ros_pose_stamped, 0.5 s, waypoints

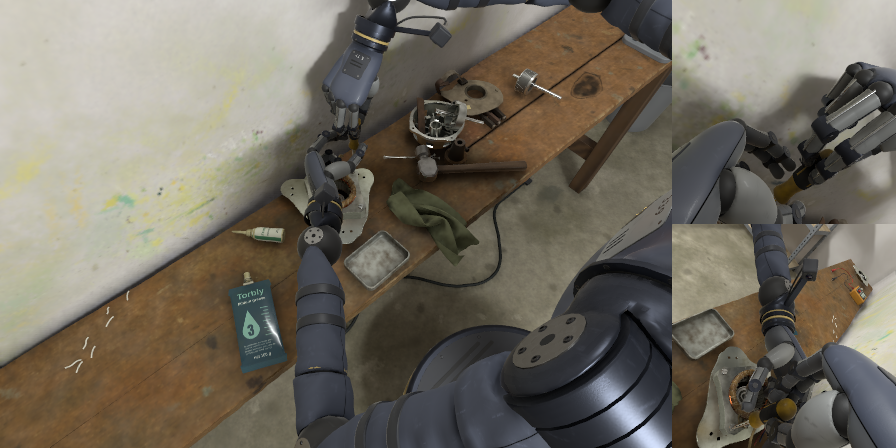R 558 15 192, 7 -1 -100, -27 96 -3, 14, tips 15 31 124, 24 59 126, 5 60 125, -10 43 56, -22 41 51. L 561 21 149, 11 -99 -7, -99 -11 -7, 29, tips 15 -25 125, 24 -68 126, 7 -69 126, -10 -40 66, -22 -39 59. Base. Camera 137 405 783, 41 -33 -85, -66 -75 -3
right_pose: {position: {x: 0.5576, y: 0.0149, z: 0.1917}, orientation: {x: -0.139, y: 0.990, z: -0.009, w: 0.033}}
right_gripper: {position: 0.0137}
right_thumb: {thumb_x: 0.0147, thumb_y: 0.0311, thumb_z: 0.1240}
right_index: {index_x: 0.0239, index_y: 0.0594, index_z: 0.1256}
right_middle: {middle_x: 0.0055, middle_y: 0.0602, middle_z: 0.1249}
right_ring: {ring_x: -0.0100, ring_y: 0.0427, ring_z: 0.0559}
right_little: {little_x: -0.0217, little_y: 0.0414, little_z: 0.0511}
left_pose: {position: {x: 0.5615, y: 0.0211, z: 0.1487}, orientation: {x: 0.527, y: -0.505, z: 0.526, w: 0.437}}
left_gripper: {position: 0.0290}
left_thumb: {thumb_x: 0.0147, thumb_y: -0.0246, thumb_z: 0.1246}
left_index: {index_x: 0.0237, index_y: -0.0684, index_z: 0.1255}
left_middle: {middle_x: 0.0065, middle_y: -0.0688, middle_z: 0.1256}
left_ring: {ring_x: -0.0102, ring_y: -0.0404, ring_z: 0.0660}
left_little: {little_x: -0.0217, little_y: -0.0394, little_z: 0.0593}
base: {forward: 0.0000, left: 0.0000, turn_left: 0.000}

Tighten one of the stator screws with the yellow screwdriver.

right_pose: {position: {x: 0.5546, y: 0.0118, z: 0.1904}, orientation: {x: 0.255, y: 0.966, z: 0.005, w: 0.034}}
right_gripper: {position: 0.0003}
right_thumb: {thumb_x: 0.0160, thumb_y: 0.0410, thumb_z: 0.1212}
right_index: {index_x: 0.0226, index_y: 0.0545, index_z: 0.1243}
right_middle: {middle_x: 0.0054, middle_y: 0.0558, middle_z: 0.1232}
right_ring: {ring_x: -0.0101, ring_y: 0.0430, ring_z: 0.0557}
right_little: {little_x: -0.0214, little_y: 0.0414, little_z: 0.0511}
left_pose: {position: {x: 0.5612, y: 0.0202, z: 0.1488}, orientation: {x: 0.527, y: -0.505, z: 0.526, w: 0.437}}
left_gripper: {position: 0.0294}
left_thumb: {thumb_x: 0.0147, thumb_y: -0.0247, thumb_z: 0.1246}
left_index: {index_x: 0.0236, index_y: -0.0683, index_z: 0.1255}
left_middle: {middle_x: 0.0065, middle_y: -0.0689, middle_z: 0.1255}
left_ring: {ring_x: -0.0102, ring_y: -0.0404, ring_z: 0.0656}
left_little: {little_x: -0.0214, little_y: -0.0395, little_z: 0.0593}
base: {forward: 0.0000, left: 0.0001, turn_left: 0.000}
